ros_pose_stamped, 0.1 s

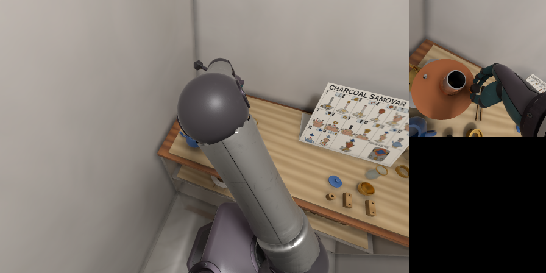R 568 288 256, -1 -1 -100, 98 -22 -1, 27, tips 15 26 124, 24 68 125, 6 68 125, -10 41 56, -22 42 51. Base. Camera 5 180 857, 48 18 -86, 35 -94 0
pose: {position: {x: 0.5681, y: 0.2882, z: 0.2560}, orientation: {x: -0.780, y: -0.625, z: 0.008, w: 0.002}}
gripper: {position: 0.0267}
thumb: {thumb_x: 0.0153, thumb_y: 0.0261, thumb_z: 0.1242}
index: {index_x: 0.0242, index_y: 0.0675, index_z: 0.1253}
middle: {middle_x: 0.0056, middle_y: 0.0679, middle_z: 0.1253}
ring: {ring_x: -0.0098, ring_y: 0.0414, ring_z: 0.0563}
little: {little_x: -0.0217, little_y: 0.0416, little_z: 0.0509}
base: {forward: 0.0000, left: 0.0000, turn_left: 0.000}

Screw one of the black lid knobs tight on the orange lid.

pose: {position: {x: 0.5687, y: 0.2889, z: 0.2570}, orientation: {x: -0.615, y: -0.789, z: 0.001, w: 0.003}}
gripper: {position: 0.0265}
thumb: {thumb_x: 0.0152, thumb_y: 0.0263, thumb_z: 0.1241}
index: {index_x: 0.0240, index_y: 0.0676, index_z: 0.1252}
middle: {middle_x: 0.0056, middle_y: 0.0680, middle_z: 0.1252}
ring: {ring_x: -0.0099, ring_y: 0.0414, ring_z: 0.0572}
little: {little_x: -0.0211, little_y: 0.0411, little_z: 0.0515}
base: {forward: 0.0001, left: -0.0002, turn_left: 0.000}
